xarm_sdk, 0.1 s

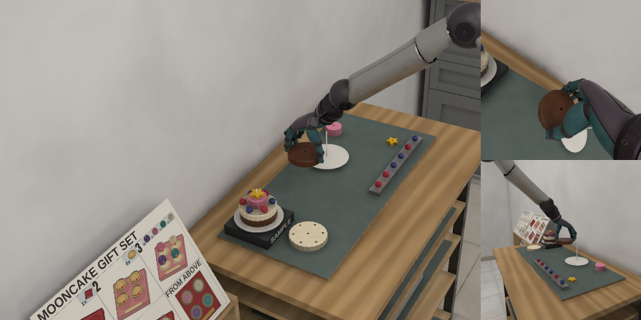R 696 204 108, 0 0 -100, 99 15 0, 87, tips 15 -3 124, 21 100 125, 4 99 125, -13 94 121, -28 95 107. Camera -394 1334 1191, 63 -52 -57, -68 -73 -8
arm.set_servo_cartesian([696.0, 203.6, 108.2, 179.8, -0.1, 98.7])
arm.set_gripper_position(774)
arm.move_thumb(15.4, -3.3, 124.4)
arm.move_index(21.3, 99.6, 125.2)
arm.move_middle(3.6, 98.7, 125.1)
arm.move_ring(-12.9, 94.3, 121.4)
arm.move_little(-28.2, 94.6, 107.2)

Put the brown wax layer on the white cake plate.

arm.set_servo_cartesian([710.9, 145.6, 142.1, 179.9, -0.1, 98.4])
arm.set_gripper_position(646)
arm.move_thumb(15.3, 20.7, 125.1)
arm.move_index(20.5, 86.0, 127.1)
arm.move_middle(3.9, 90.7, 125.1)
arm.move_ring(-12.5, 91.8, 121.6)
arm.move_little(-28.1, 94.6, 107.3)
